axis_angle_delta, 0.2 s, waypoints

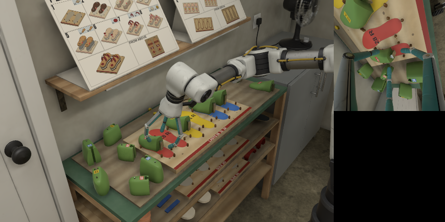R 591 185 84, 35 4 -94, -54 83 -16, 72, tips 0 -41 199, 40 23 201, -35 20 200. Base. Camera -86 848 785, 59 -61 -53, -74 -67 -5

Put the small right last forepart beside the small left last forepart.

position: -0.3 -3.0 4.1; rotation: -0.37 0.88 0.30 0.4; gripper: 6.9; thumb: 0.0 0.0 0.1; index: -0.4 -0.3 -0.1; middle: 0.1 0.0 -0.1
base: 0.0 0.1 0.0
